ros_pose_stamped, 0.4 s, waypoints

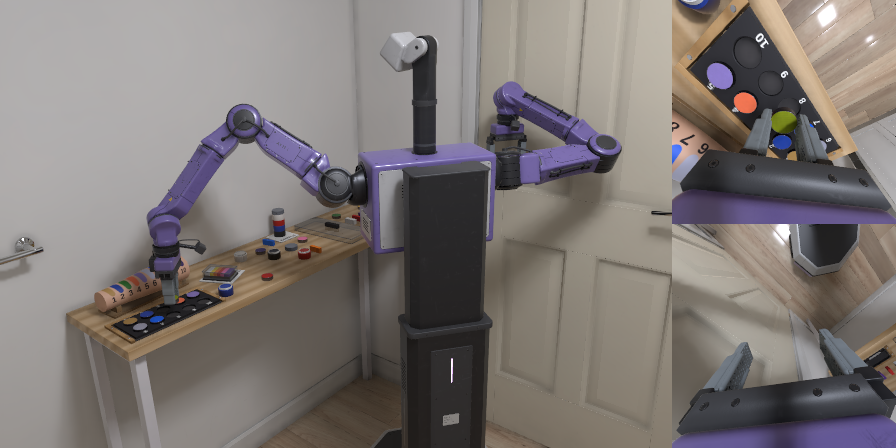R 321 -368 279, 0 0 -100, 0 100 0, 94. L 74 707 61, 1 4 -100, -99 15 -1, 35. Base. Camera -1455 510 756, 93 -16 -33, -19 -98 -5
right_pose: {position: {x: 0.3207, y: -0.3677, z: 0.2790}, orientation: {x: 0.000, y: 1.000, z: 0.000, w: 0.001}}
right_gripper: {position: 0.0940}
left_pose: {position: {x: 0.0739, y: 0.7068, z: 0.0607}, orientation: {x: -0.651, y: 0.759, z: 0.011, w: 0.019}}
left_gripper: {position: 0.0350}
base: {forward: 0.0000, left: 0.0000, turn_left: 0.000}

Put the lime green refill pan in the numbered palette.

right_pose: {position: {x: 0.3213, y: -0.3679, z: 0.2787}, orientation: {x: 0.000, y: 1.000, z: 0.000, w: 0.000}}
left_pose: {position: {x: 0.0664, y: 0.7087, z: 0.0403}, orientation: {x: -0.655, y: 0.755, z: 0.016, w: 0.019}}
left_gripper: {position: 0.0291}
